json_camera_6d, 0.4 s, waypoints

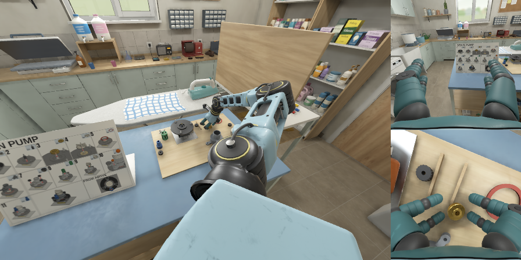R 82 -29 857, -23 54 81, 72 -47 52, 39, tips 19 -27 112, 19 27 112, -19 27 112, -19 -28 112. L -440 352 -60, -44 -55 71, 90 -25 37, 112, tips 19 66 131, 19 -66 131, -19 -66 131, -19 66 131. Base. Head -65 42. Camera 1422, 0 -74 -67
{"right": {"position": [0.082, -0.029, 0.857], "rotation": [-0.659, -0.697, 0.282, 0.717, -0.468, 0.517], "gripper": 0.039, "thumb": [0.019, -0.027, 0.112], "index": [0.019, 0.027, 0.112], "middle": [-0.019, 0.027, 0.112], "ring": [-0.019, -0.028, 0.112]}, "left": {"position": [-0.440, 0.352, -0.060], "rotation": [0.026, -0.799, -0.600, 0.896, -0.248, 0.369], "gripper": 0.112, "thumb": [0.019, 0.066, 0.131], "index": [0.019, -0.066, 0.131], "middle": [-0.019, -0.066, 0.131], "ring": [-0.019, 0.066, 0.131]}, "base": [0.000, 0.000, 0.000], "head": [-1.141, 0.736]}

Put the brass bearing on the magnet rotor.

{"right": {"position": [0.097, -0.038, 0.870], "rotation": [-0.658, -0.699, 0.280, 0.717, -0.468, 0.516], "gripper": 0.039, "thumb": [0.019, -0.027, 0.112], "index": [0.019, 0.028, 0.112], "middle": [-0.019, 0.028, 0.112], "ring": [-0.019, -0.028, 0.112]}, "left": {"position": [-0.440, 0.351, -0.060], "rotation": [0.026, -0.799, -0.601, 0.896, -0.248, 0.369], "gripper": 0.112, "thumb": [0.019, 0.066, 0.131], "index": [0.019, -0.066, 0.131], "middle": [-0.019, -0.066, 0.131], "ring": [-0.019, 0.066, 0.131]}, "base": [0.000, 0.000, 0.000], "head": [-1.141, 0.736]}
